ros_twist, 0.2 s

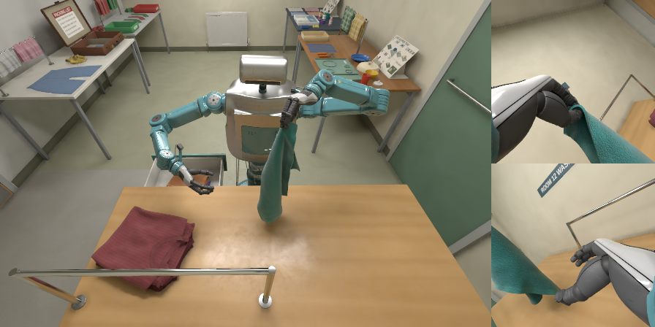R 505 -188 1069, -18 93 -32, 98 21 6, 69, tips 15 5 125, 21 89 125, 4 89 125. L 481 89 1357, 60 -36 -71, -61 37 -70, 0, tips 15 -40 123, 20 -55 124, 5 -54 124. Base. Camera 1086 24 1793, -69 -8 -72, -10 99 -1

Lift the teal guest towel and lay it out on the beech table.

right_twist: {linear: {x: 0.001, y: 0.010, z: 0.006}, angular: {x: 0.04, y: -0.01, z: 0.02}}
right_gripper: {position: 0.070}
right_thumb: {thumb_x: 0.000, thumb_y: 0.000, thumb_z: 0.000}
right_index: {index_x: 0.000, index_y: 0.000, index_z: 0.000}
right_middle: {middle_x: 0.000, middle_y: 0.000, middle_z: 0.000}
left_twist: {linear: {x: -0.019, y: -0.010, z: -0.003}, angular: {x: 0.05, y: 0.03, z: -0.39}}
left_gripper: {position: 0.000}
left_thumb: {thumb_x: 0.000, thumb_y: 0.000, thumb_z: 0.000}
left_index: {index_x: 0.000, index_y: 0.000, index_z: 0.000}
left_middle: {middle_x: 0.000, middle_y: 0.000, middle_z: 0.000}
cmd_vel: {linear: {x: 0.000, y: 0.000}, angular: {z: 0.00}}
